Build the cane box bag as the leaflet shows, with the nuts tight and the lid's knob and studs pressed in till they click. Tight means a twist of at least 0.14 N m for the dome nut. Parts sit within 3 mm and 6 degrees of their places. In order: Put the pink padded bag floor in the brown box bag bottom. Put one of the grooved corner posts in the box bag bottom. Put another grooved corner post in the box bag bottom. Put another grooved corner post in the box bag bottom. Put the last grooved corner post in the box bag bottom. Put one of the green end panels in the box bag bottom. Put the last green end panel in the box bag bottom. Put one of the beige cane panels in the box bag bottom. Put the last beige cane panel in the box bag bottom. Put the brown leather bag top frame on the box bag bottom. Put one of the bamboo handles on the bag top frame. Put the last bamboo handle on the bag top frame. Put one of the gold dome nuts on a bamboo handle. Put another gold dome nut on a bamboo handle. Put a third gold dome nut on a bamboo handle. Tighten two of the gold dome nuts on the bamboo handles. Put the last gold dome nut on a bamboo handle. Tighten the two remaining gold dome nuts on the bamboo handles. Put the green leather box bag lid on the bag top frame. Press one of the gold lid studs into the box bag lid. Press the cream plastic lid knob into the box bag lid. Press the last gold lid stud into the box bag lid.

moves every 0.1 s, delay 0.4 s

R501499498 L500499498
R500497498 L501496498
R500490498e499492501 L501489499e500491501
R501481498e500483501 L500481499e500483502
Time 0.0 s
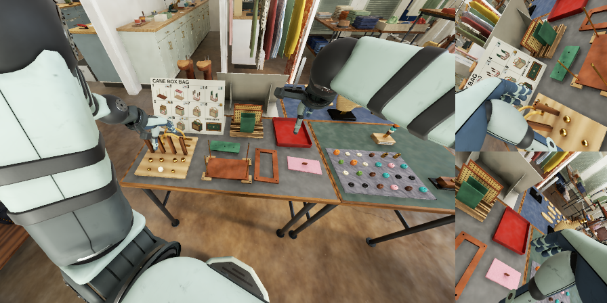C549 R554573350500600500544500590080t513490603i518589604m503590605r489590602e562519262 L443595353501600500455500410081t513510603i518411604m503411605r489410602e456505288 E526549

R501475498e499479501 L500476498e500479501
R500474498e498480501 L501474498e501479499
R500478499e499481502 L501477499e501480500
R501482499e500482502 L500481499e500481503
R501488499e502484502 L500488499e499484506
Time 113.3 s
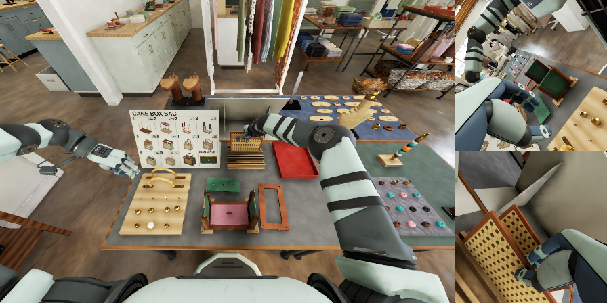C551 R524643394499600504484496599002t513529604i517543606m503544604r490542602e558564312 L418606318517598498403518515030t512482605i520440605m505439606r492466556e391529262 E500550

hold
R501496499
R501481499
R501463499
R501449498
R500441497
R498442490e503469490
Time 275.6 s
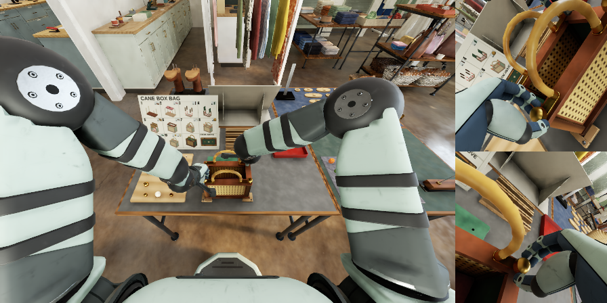C551 R521632350500600500528500596020t512523604i520557605m504555604r492534550e549533301 L475633327500600499488499401019t514475604i520444605m505444605r491466550e452519289 E500550

R500499499500462501500t501510498i499496499m500496499r500501501 L499500498500462500500t501491498i499503499m500504498r500500501
R499499499500485500500t502515495i499493498m500492497r500500497 L498500498499485500500t502485495i499506498m499508496r500500498
R498499497500511500500t502516494i499492498m499492497r500500497 L497500498500511500500t501486495
R498499497500534499500t502516494i499490497m500491497 L497499498500534500500t501489497i500504500m500507498r500500498
R498499497500546499500r500500498 L498499498500547500500t500489496i500504499r500500498
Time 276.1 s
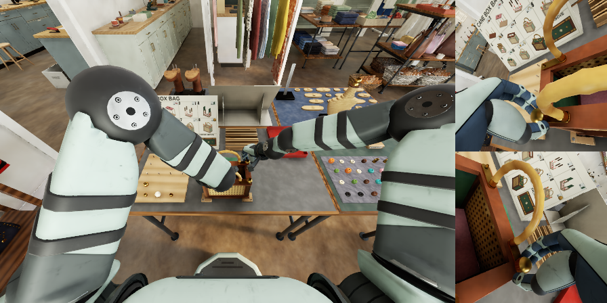C551 R520632350500600499444500583020t513524605i520558606m505557605r492534555e574535298 L475632327500600500570500429018t512475604i520445605m506445606r491466555e466527293 E500550

R497498499500550499500r500500498 L497499498500551500500t499487496i499505499m500507498r500500498
R497498500501550499500r500500498 L497500499500550500500t499485495i499507498m500509497r500500498e455489500
R498498501501547499500r500500498 L497500499500546500500t499484494m499509496r500500498e460488495
R499498500501543500500 L498500499500542500500r500500498e466490493
R500498500501542499500r500501498 L498500499500541500500r500499498e467495495
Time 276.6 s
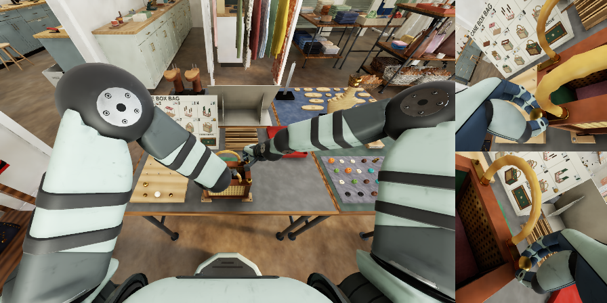C551 R520632350500600499470501595013t513529603i520556605m505554604r492534552e567533299 L475633327500600499546500411014t514472604i520446605m505445605r491466552e462525292 E500550

R500498500501541499500 L498500500500540499500e473500499
R500498500501541499500 L498500500500541499500e478505503
R500498500500531499500 L498499500500532499500t498485495r500499499
R500497500500515500500i499493498m499494498r499501499 L499499501501515500500
hold
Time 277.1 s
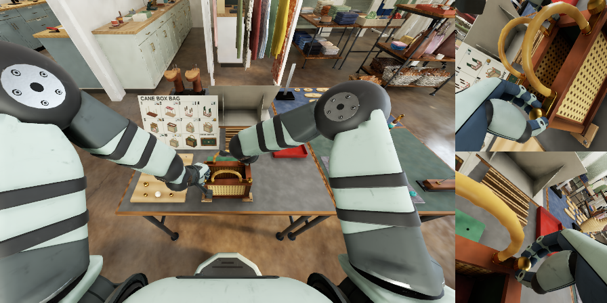C551 R520632350499600499552501586013t513528604i520555605m506553604r492534549e542535302 L476633327499600499464499407013t515472603i520446605m504446605r491466549e443520290 E500550

Lt497485494m501508497r500499499
Rt503514495r500501499 L499500500500500500500
R501498500500498500500t501507498i499497499m500497499 L499500500500498500500t498493498i500503499m500504499
R501498500500495500500t499500500i500501500m501500500r500499500 L499500500500495500500t501500500i500499500m499500500r500501501
R502498499501485500500t500499500m500501500r500499501 L499500500500485500500t501501500
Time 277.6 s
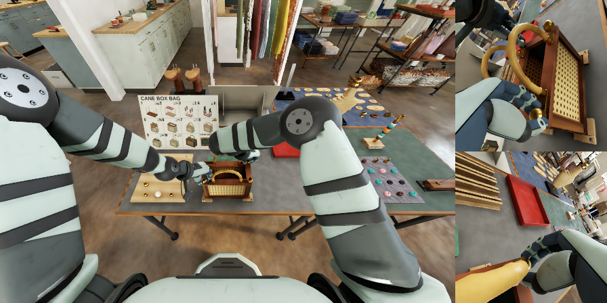C551 R520632350499600499583501556013t512528604i520555605m505553605r491535547e533541303 L476632327500600500428500430013t515472604i520447605m504446605r491465548e437521290 E500550

R502499499500472500500i500501500 L500500500500472500500i500499500m499500500e512497499
R502499499500464500500t500500499i500501500m500501500 L501499499501464500500t500501500i500499500m500500499e517498500
R501499498500462500500t500500499i500502500m500502500 L501499499501462500500t500501500m500498499e533498499
R501500498500463501500 L501499500500463501500t500501500i499499500e543500498
R501500499499463501500i500501500m500502500 L501499500500463501500m500499500e537506502
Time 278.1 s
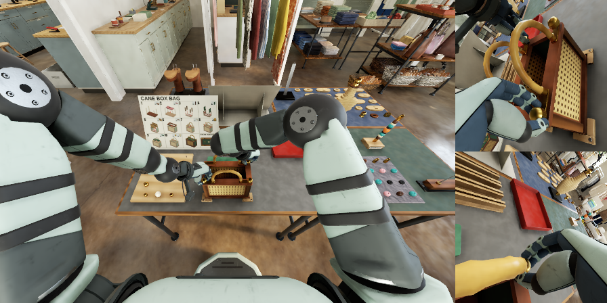C551 R521632350500600500576500565016t512526604i520556605m505554605r491535547e535539302 L476633327500600499436500423016t515473604i520445605m505444605r491465548e439520290 E500550

R501500499499459501500i500499500 L501499500501458500500m500501501e530513508
R500500498499454501500t500499500i500498500r500500501 L501499500501453500500i500501500e533514506
R500500498500451501500t500500501m500497500r501498508 L501499500500450500500t498499500i501503500m501501500r500501507
R501500499500449501500i499500500m500499500 L500499499500449500500t498501500i501504500m501504500e523519509
R500500499500458501500t501507499i499498500m500496499r500499505 L499499498500457501500t499499500i500499500m501501500
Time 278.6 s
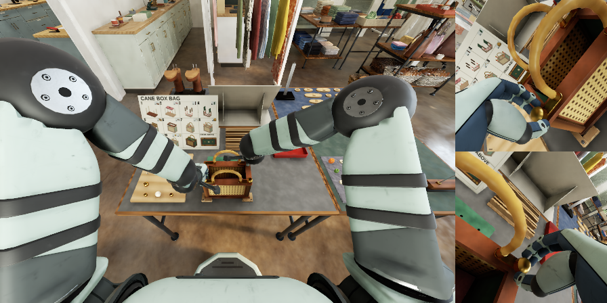C551 R520632350500600500517500599019t512525603i520558605m505556605r491535548e552532301 L475633327500600499500499400020t514475604i520443605m504443604r491465548e455520290 E500550

R499500499t502514495i499494498m500493497r500501499 L498500498500480500500t500493498i499501499m500503499r500500501
R498499498500505500500t502516494i499491498m500492497r500500497e500502501 L498500498500506500500t501486496i499504498m500506497r500500498e496501502
R498498497500530499500e485496503 L498499498500530500500t501484495i499507498m499508497
R498498497500545499500t502512496r500500498 L498499498500545500500t501487496i499505499r500500498
R498498498500550499500t502513496i499491498m500492498r500500498 L497499499500550500500t500486495i499506499m500508497r500500498
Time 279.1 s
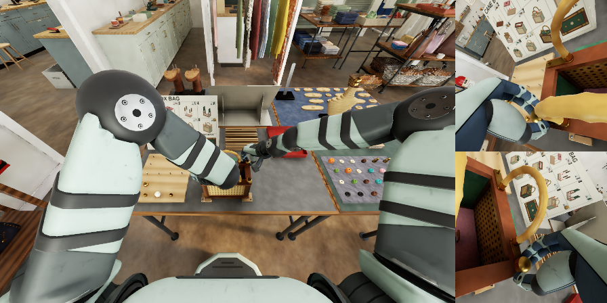C551 R520632350500600500436500577018t512526604i520558605m505556605r492533555e575535298 L475633327500600500577500436018t513476604i520446605m505444606r491466555e467528293 E500550

R498498500501551499500t502514495m499492497r500500498 L497499499500551500500t499485494i499507498r500500498e457488499
R498498501501548499500t503516494i499491497m499492497r500500498 L497500499500547499500m500508497r500500498e461487494
R498498500501543499500t503517494r500500498 L498500499500542499500t498484494i499508498m500509497r500500498e465489492
R499498500501541499500 L498499499500540500500r500500498e467494494
R500498500501542499500 L498500500500541500500e472499498
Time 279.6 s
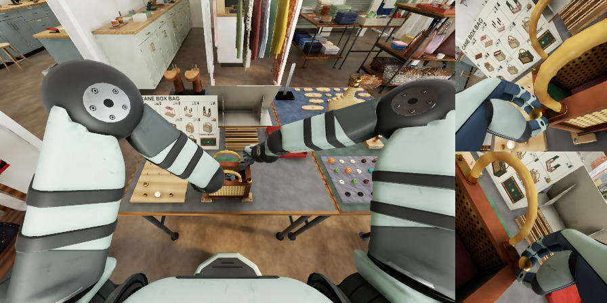C551 R520632350500600499484501599013t512529603i520556605m505553604r492534551e563532299 L475633327500600499533499405014t515472604i519446605m505446605r491466552e458525293 E500550

R500497500501542499500r500501499 L498500500500541500500r500499498e478504502
R500497500501533500500t502510497i499496499m500496499 L499499500500533499500t499491497i500504499m500505498r500500499e482506504
R501498500500514500500t500501500i500499500m500499500r500500501 L499499500500514499500t500499500i500501500m500501500r500500501
R501498499500493500500t500499500i500501500m500501500r500499501 L500500500500493500500t500501500i500499500m500499500
R502498499500475500500i500501500 L500500499500475501500e510498499
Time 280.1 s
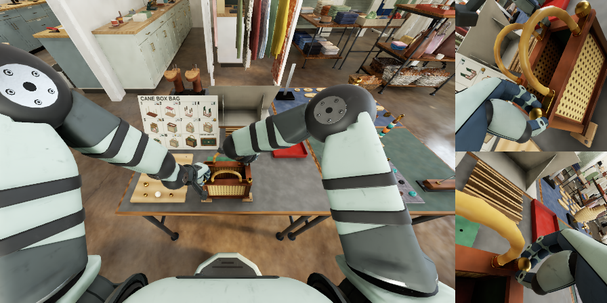C551 R520633350500600499562501579013t512528604i520555604m504552604r492534549e540537303 L476633327500600499453499412013t515472603i519447605m506446605r491466549e441520290 E500550

R502499499500465500500t500500499i500501500m500501500 L500499499500465501500t499500500i499499500m500499500e513499500
R501499499500462500500t500500499i500501500m500501500 L500499500501462500500t500501500i500498500m500499500e531498499
R500499499500462501500i500501500m500502500 L501499500501462500500e544500499
R501500498500464501500 L502499499501463500500i500500499e539505501
R501500498500460501500 L502499499500460500500t500500499e530512507
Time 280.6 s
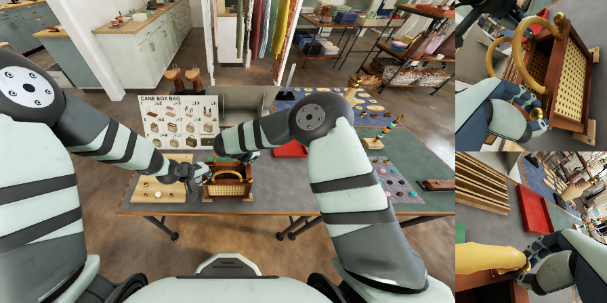C551 R520632350500600499569501572017t512525604i520556605m504553605r492534549e538538302 L476633327500600499444499417017t515474604i520445605m506444605r491466550e440520290 E500550

R501500499499454500500i500499500 L500499500500454500500i500501500e532514506
R501500499499451500500t501499501i500501500m501501500r500500506 L500499500500450500500t498499501i500501501m500503500r500500506
R500500498500450501500t501498501 L500499500501448501500t498503501i500502501m500504500e526519509
R500499498500454501500t501504500i499498500m501497500r500501504 L500499499501454501500i500504500
R499499500500475501500t502512497i499494499m500493498r500501499 L499501498500475500500t500495498i500502499m499503498r500500501
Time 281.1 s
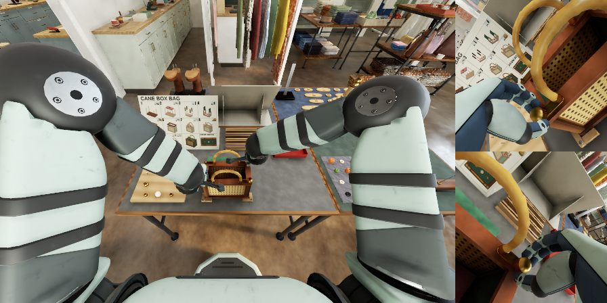C551 R520632350500600500504500600018t512525603i520558605m504555605r492534549e557532300 L475633327500600499513499401019t515475604i520444604m506443605r491466550e457521291 E500550

R498499499500500500500t502518494i499490498m500490497 L498500498499501500500t501486496i499505498m499507497r500500497
R498499497500526499500i499492498r500500498 L498499497500526500500t502481494i499506498m499509496r500500497e487494500
R498499497500543499500t502515495i499491498m500492497r500500498 L498499498500543500500i499506498
R498499498500549500500r500500498 L498499498500550500500t500485495i499508498m500509497r500500498
R498498499501551499500r500500498 L497499499500551500500t499485495r500500498e457489500
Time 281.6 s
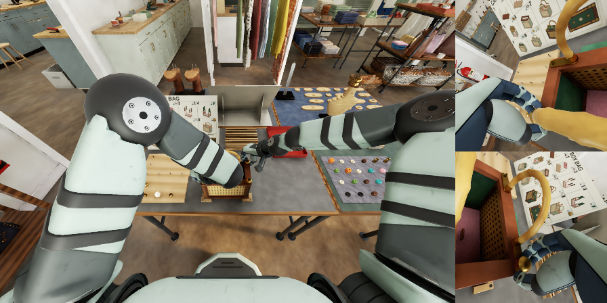C551 R520632350499600500433500574016t513527604i520557605m505555605r492534554e576536297 L475633327500600500579500439019t513477604i520446605m506445606r491466555e468529293 E500550

R498498500501548499500r500500498 L497500499500548500500m500510497r500500498e459487495
R498498500501544499500 L497500499500543499500m500509496r500500498e465488491
R500498500501542499500t503516494r500500498 L498500499500540500500e466493493
R500498500501541499500 L498500499500540500500t497485495i499507498m500508497r500499498e470498497
R500498500501541499500 L498500500500541499500e478502501
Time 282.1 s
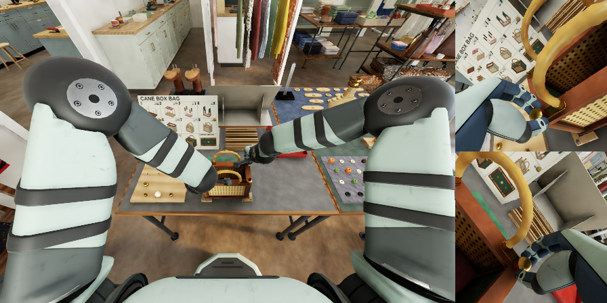C551 R521633350500600499500501600013t512528603i520555605m506553604r492534551e558532300 L475633327499600499517499401013t515473604i519447605m505446605r491466551e454524293 E500550

R500498500500537499500t503515495i499494498m499494498r500501499 L498500500500537499500t497487495i499506498r500499498
R500497500500522500500t503514495 L498499500500522500500
Rm499495498 Lt497488496m499508497r500499499
Rm500495498r499501499 Lt497487496r500499499
hold
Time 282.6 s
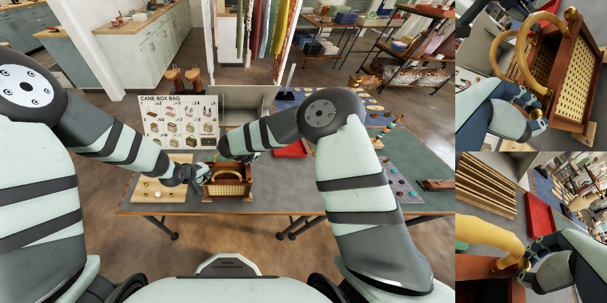C551 R521633350500600500571501571013t512528604i520555605m506552604r492534548e537539303 L476633327500600499443499418013t514473604i520447605m506446605r491465549e440520290 E500550

L499500500
hold
Rt502509497i499496499m500497499 L499500500501499500500t498491497i500504499m500506498
R501498500501497500500t500502500i500499500m500499500 L499500500501496500500t500498500i500501500m500501500
R501498500500490500500t500499500i500501500m500501500 L499500500500490500500t500501500i500499500m500499500
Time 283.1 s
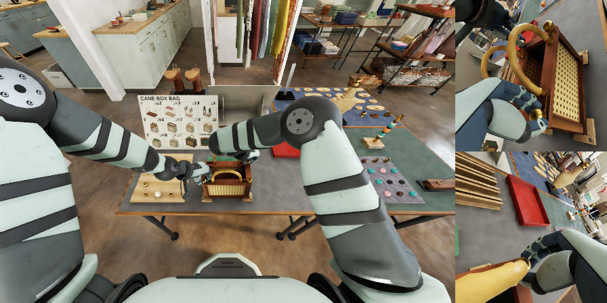C551 R520632350499600499583501556013t513528604i520555605m505552604r491536547e533541303 L476632327500600499428500430013t513473604i520447605m505446605r491464547e435521290 E500550

R502499499500476500500 L499500500500477501500e513497499
R501499499500465500500t500500499i500501500m500501500 L500500500500465501500t500501500i500499500m500499500e516498500
R501499498500461500500i500502500m500501500 L500499499500461500500t500501500i500499500e522501503
R501500498500461501500t500500499i500502500m500502500 L500499499500460500500t500502500i499498500m500498500e529505506
R501500499499460501500t500499500 L501499500501460500500e535508507
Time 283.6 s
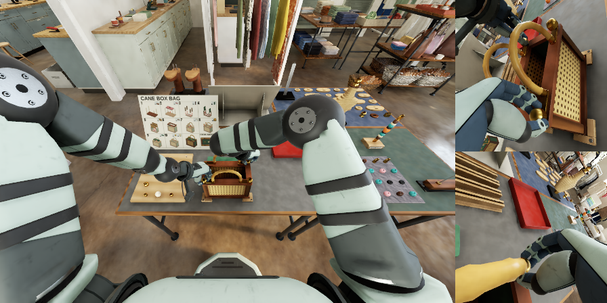C551 R521632350500600500579500562016t512526604i521556605m505553605r491536547e535540303 L476633327501600500433500425016t514474604i520446605m505445606r491464547e437521290 E500550

R501500499499457501500m500502499 L501499500501457501500t500501500e544509503
R501500498500454501500i500499500r500500501 L501499499500453501500t500501500r500500501
R501500498500451501500t500501501i499498501m500497501r501498509 L501499499500450500500t499497500i501502500m501504499r500503509
R500499499500449501500t500502501i499496500m500502501e547514496 L501499499501449500500i501503500m501505499e525519509
R499500499500456500500t500499500i499500500m500501500 L499500499501456501500i501504500
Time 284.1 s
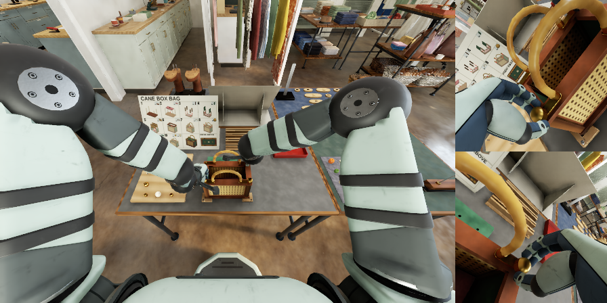C551 R521632350500600499519501598019t513525603i521558605m505555605r491536547e552532301 L476633327501600499498499400020t513476604i519444605m505443606r491464547e450522292 E500550

R499500499500478500500t501507498i499496498m500498498r500500501 L498501499500478500500t500497499i500501500m500502499r500500502
R498499498499503500500t501514495i499493497m500494497r500500497 L498500498500503500500t501489497i499503499m499505498r500499498
R498499497499528500500t502516494i499491497m500492497r500500497 L498499497500528500500t502483494i499505498m499507497r500500497
R498499497500544500500t501512496i499493498m500495499 L498499498500544500500t501490497i499502499m500504498e474489500
R498498499500550499500t503513496i499491498m500494499r500500498 L497499499500550500500i499503499m500505498r500500498
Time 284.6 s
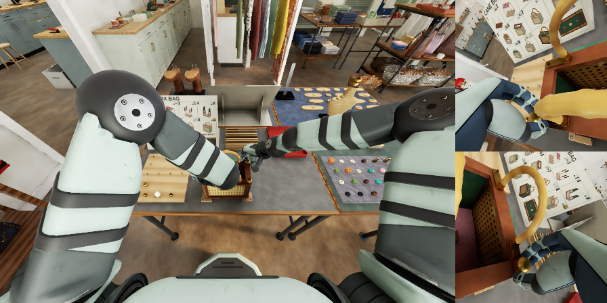C551 R520632350500600500436500577019t513525605i520557606m505557605r492534555e575536298 L475633327500600500576500435017t513475604i520446605m506445605r491467555e467528293 E500550

R498498500500550499500i499490498r500500498 L497499500500551500500t499489496i499505499m500506498r500500498e456488500
R498498501501548499500t503515495m500494498r500500498 L497499500500547500500t499486495i499506498m500507497r500500498e461486494
R499498500501544499500t504517494i499490497m500494497r500500498 L498499499500542500500t498484494r500500498e465488491
R500498500501542499500 L498500499500541500500r500500498e466493493
R500498500501541499500t504514495i498492498m500495498r500500498 L498500500500541499500t497484494i499508498m499508497r500499498e471498497
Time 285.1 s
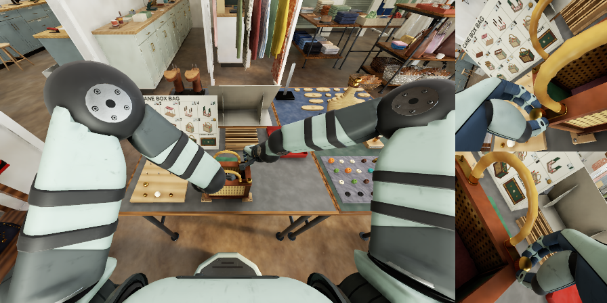C551 R520632350499600498482501598013t512529603i520556605m505554604r492534552e564532299 L475633327500600499534500406014t515473604i519446605m505445605r491467553e458525293 E500550

R500498500500541499500t503513496i498493498m500497499r500501498 L498499500500541499500r500499498e478502501
R500498500500534499500t502508498i499496499m500498500r500500499 L499499500500534500500t498490497i500506499m500505499r500500499
Rt500502500i500499500m500499500r500500501 L500499500500516500500t499498500i501503499m501500500r500501501
R501498499500494500500t501500500i501500500m500500499 L501499498500495499500t499500500i501502499m501498500
R502498499500475500500t501500500i501501500m500500499 L502500497500477500500t498500500i500501499e511498499
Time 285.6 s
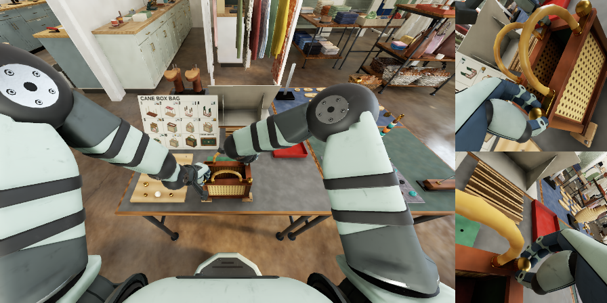C551 R520632350499600500561501579013t512528604i520554605m505552604r492534549e540537302 L476633327500600499454499411014t515472603i519446605m505446604r491466550e442520290 E500550

R502498499500464500500t501500499m500501499 L503499498500465500500t499500499i500501499m500498500e516498500
R501499498500461501500t500500499i500502500m500501500 L501499499500461500500e522501503
R501500498500460501500t500500499m500502500 L501499499500461500500e528505507
R501500499500460501500 L501499500500460500500e535508507
R501500499499458501500 L501499501501457501500m500501500e545509503
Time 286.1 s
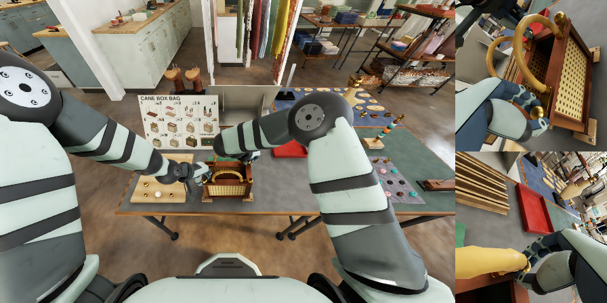C551 R521632350500600499570500571017t512525604i521555605m505554604r492534549e537538302 L476633327500600500444500417017t515474604i520444605m506444604r491467550e440520290 E500550

R501500498499453500500i500499500 L502499500501453501500
R501500498500450500500t500501501i499497500m500503501r500500506 L502498499501450500500t498503501i500501501m500502501r500500506
R500499499500449501500i499498500m500501501e547515496 L501499499500448500500i500502501m500503501e524519509
R499499499500458501500t501508499i499495499m500497500r500500503 L499500499500458500500i500503501
Rt502515495i499491497m500492498r500500498 Lt499496499i500501499m499502498r500499501
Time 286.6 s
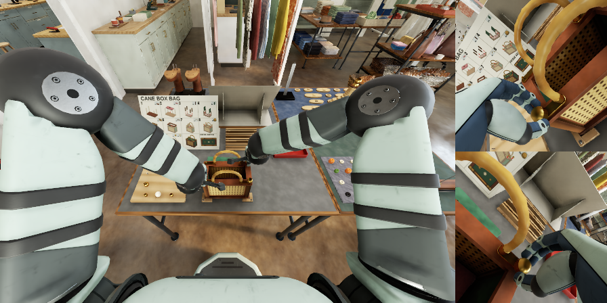C551 R521632350500600499501501600019t512525603i521557605m505556604r492534550e558532300 L475633327500600499516499401019t515475604i520444605m506443605r491467550e456522292 E500550

R498500498500506500500t502516494i499490497m500492497 L498500498500506500500t501487497i499504498m499506497r500499498
R498499497500530500500t501512496i499491498m500494499 L499499497500530500500t502481494i499506497m499508496r500500497
R498499497500545499500t502510497i499493499m500496499r500500498 L499499498500545500500t501489497i500504499m500505498e474489500
R498499498500550499500t503512496i498492498m500495498r500500498 L498499499500550500500t499490497m500506498r500500498
R498499500500551499500t504515494i498490497m499493497r500500498 L497499499500550500500t499488496i499506498m500508497r500500498e456489499
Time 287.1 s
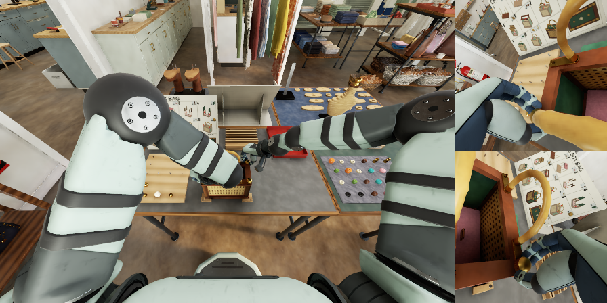C551 R520632350500600500433500574015t513528604i520556605m505555604r492534554e576536297 L475633327500600500579500439019t513477604i520446605m506445606r491467556e467529293 E500550

R499499500501547499500t504516494r500500498 L498499499500546500500t499486495i499507498r500500498e462487493
R499498500501543499500r500500498 L498500499500542500500r500500498e466489492
R500498500501542499500m500494498r500501498 L498500499500540500500t498484494i499508498m500509497r500500498e468494495
R500498500501541499500 L499499500500540500500r500499498e473498498
R500498500500541499500t504514495i498492498m500496499 L499499500499541500500e479503502
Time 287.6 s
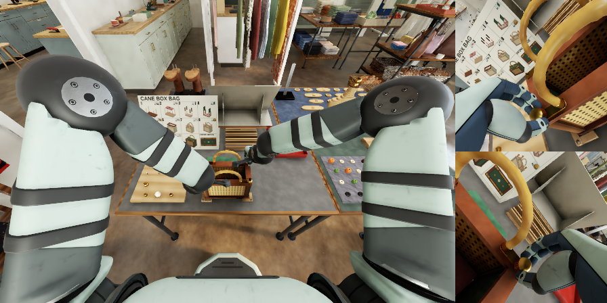C551 R521632350500600499503501600013t511528604i520555605m505554604r492534550e558532300 L476633327500600499514499401014t515473604i520447604m505446605r491466552e454523293 E500550

R500498500500534500500t505515495r499501499 L499500499499534499500e481507504
R500498500500518500500t506514495m500497499e484508499 L499500499500518499500t496485494r500499498
R501498499t506513496m500497499
Rt506511496i498493498m501498499r500501500
Rt506510497 Lt496486495r500499499
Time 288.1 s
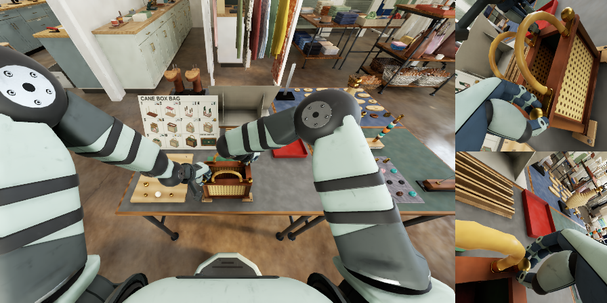C551 R521633350500600499573501568012t510528604i521554605m505552604r492535548e537539303 L476633327499600500440499420013t515472604i520447605m505447605r491466549e440520290 E500550

Rm500499499
R501498500501499500500t503506499i499496499m500499500 L499499500500499500500t497492498i499504499m500505498
R501498500501496500500t500501500i500499500m499500500 L499499500500496500500t500499500i500501500m500501500r500501500
R501499500500488500500t499500500i500501500r500499500 L500500499499488501500t500501500i500499500m500499500
R501499499499474500500t500500499m500501500 L500500499499475501500e512497499
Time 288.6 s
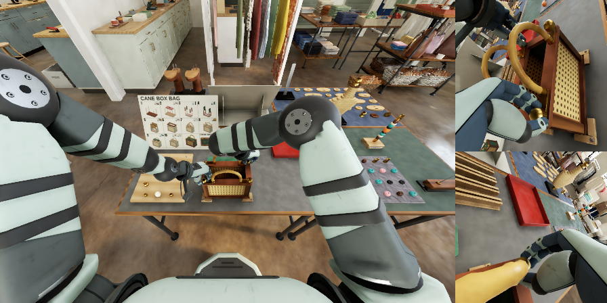C551 R520632350500600499583501556013t511528604i520555605m505552604r491536547e532541303 L475633327500600500428500430013t515472604i520447605m505447605r491464547e436521291 E500550

R501499499500465500500i500502500m500502500 L500500499500465500500i500499500m500499500e514498500
R501500498500463501500t501500499 L500499499501462500500t500501500i500499500e531498499
R501500498499463501500t500499500i500503500m500503500 L501499499500463501500i500499500m500499500e539501500
R501500498500463501500t500499500i500502500m500502500 L502499499500463501500e533507505
R500500499500460501500m500501500 L502499499501459500500e531512508
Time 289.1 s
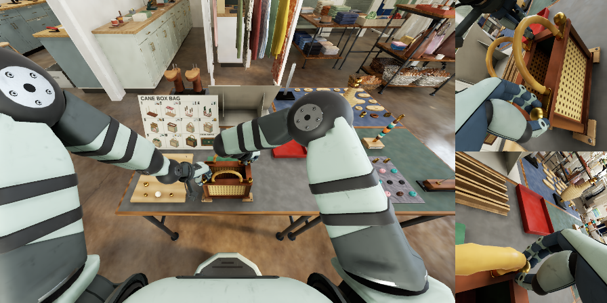C551 R521632350500600499569500572016t510525604i520556605m504553604r491536547e537538302 L476633327500600499444499417017t515474604i520446605m505445605r491465547e440520290 E500550

R500500499499454500500t501498500i500499500r500499503 L501499500501454500500
R501500499500450500500t502501501i500496500m501499501r500498508 L501499500500449500500t499501500r500501503e540513500
R501499498500449501500t502502501i500494500m501497501 L501499499500448500500t499501500e524519509
R500499499500455501500 L500500499500454501500t499501500r500500502
R499500499500476501500t501502499i499497499m500499499 Lr500500501e507512507
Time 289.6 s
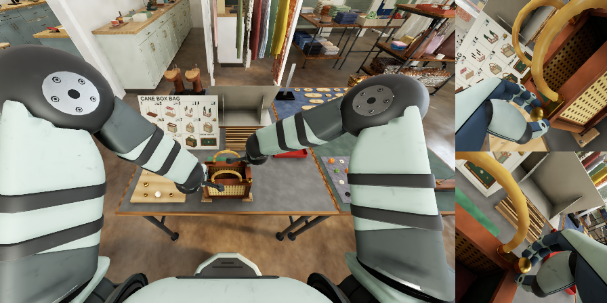C551 R520633350500600499504501600021t511524604i520559606m504556604r491535547e556532300 L475633327500600499513499401019t515475604i520444605m505444605r491465547e456522291 E500550

R499500498499502500500t501507497i499496498m500498498r500501499 L498500498500503500500r500500501
R498500497499527499500t501510497i499495498m500497498r500500497 L497499497500528499500
R498499497500544499500t501513496i499493498m500495498 L498499498500544500500r500500501
R498499498500550499500t503515495i499491497m500493497r500500498 L498499499500550500500t499501500r500500503
R499499500500551499500t504515495i498490497m499491497r500500498e447499508 L498500499500551500500t499502500i500499500m500499500r500500504e456490501
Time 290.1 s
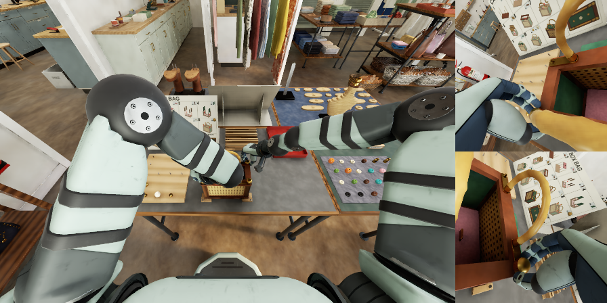C551 R520632350499600500433499574017t512525605i520555606m505554605r491533555e575535297 L475633327500600499579500439021t514477604i520444605m505443605r491465549e467529293 E500550

R499499501501547499500t505515495m499490497r500500498 L499500499500547499500e460488496
R500498501501544499500r500500498 L499500499500542499500r500500502e466489492
R501498500501542500500t506516494m500492497r500501498 L500499499500540500500r500500501e468493494
R501498499501541500500r500501498 L501499499500540500500r500500501e472499497
R500498500501541499500 L501499500500541499500e478503501
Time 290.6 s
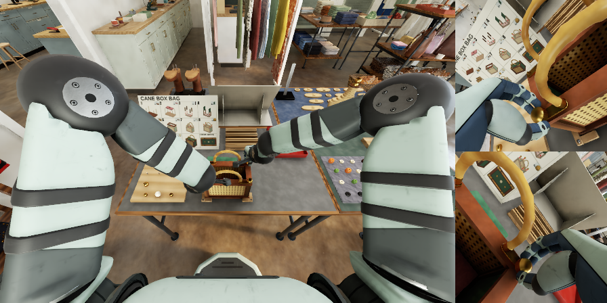C551 R521633350500600499501501600013t510528603i521553605m505554604r491534552e557531300 L475633327499600499515499401021t513477604i520444605m505443605r491466552e454523293 E500550

R500498499500535499500t507515495i499493498m500493497r500501498 L500499500500535499500
R500497499500519500500 L500499499500520499500
Rt509514496
R502498498i498495499r500501499
Rt507513496
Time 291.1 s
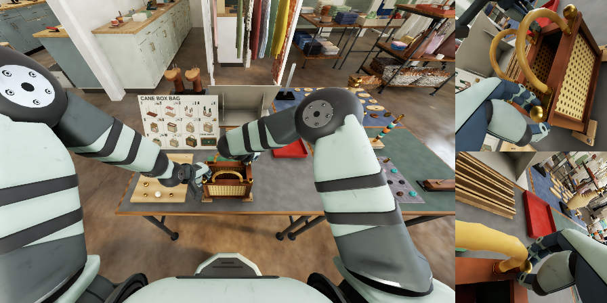C551 R521633350500600500572500569013t509527603i520553605m505553605r491535549e536538302 L475633327500600500442500419024t513479604i520442605m505442606r491466555e440520290 E500550

Rt506512496i498496499m500493497
Rt506511496m500494497 Li500502500
R502499499500501500500t506510497i499496499
hold
Rt503513496i499495498m500492497
